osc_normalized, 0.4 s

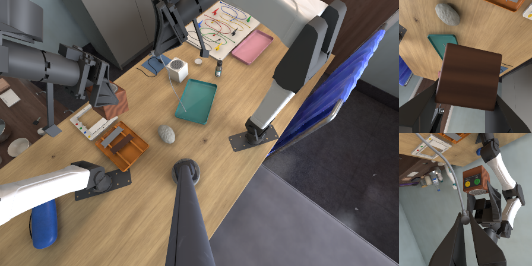R 296 -21 1143, -20 93 -32, -98 -16 14, 13. L 222 147 1103, 30 -52 -80, 79 60 -10, 70. Camera -105 -17 1471, 37 -12 -92, -30 -95 0

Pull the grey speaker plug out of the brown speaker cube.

[0.029, -0.312, 0.052, -0.124, -0.116, -0.216, 0.93, 0.200, 0.001, -0.236, 0.002, -0.143, 0.400, -0.59]
